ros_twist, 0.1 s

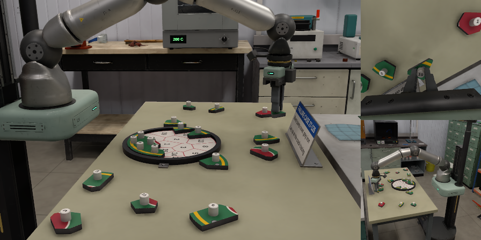R 723 41 72, 1 0 -100, 47 88 0, 16. Base. Camera 599 -1070 354, -14 95 -28, 99 14 -2

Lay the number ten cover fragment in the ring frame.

twist: {linear: {x: -0.175, y: -0.055, z: 0.028}, angular: {x: 0.00, y: -0.02, z: -0.67}}
gripper: {position: 0.000}
cmd_vel: {linear: {x: 0.000, y: 0.000}, angular: {z: 0.00}}
